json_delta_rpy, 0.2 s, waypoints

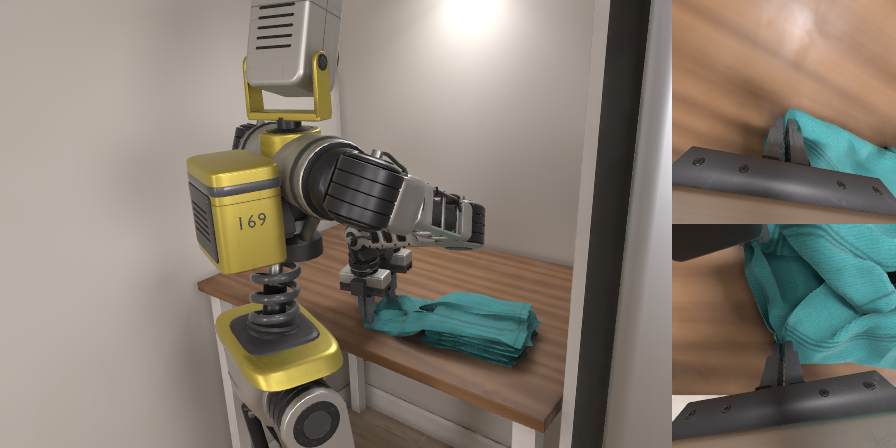R 257 155 816, 3 2 -100, 56 -83 0, 5. L 364 226 817, -1 -3 -100, 56 -83 2, 5. Base. Camera -301 -841 1424, 42 85 -31, 89 -46 -6

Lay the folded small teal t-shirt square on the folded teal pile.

{"right": {"position": {"x": 0.8, "y": -1.1, "z": -2.8}, "rotation": {"roll": -0.1, "pitch": 0.0, "yaw": 0.0}, "grip": 0.00}, "left": {"position": {"x": 0.0, "y": 0.0, "z": -2.0}, "grip": 0.00}, "base": {"forward": 0.0, "left": -0.1, "turn_left": 0.0}}
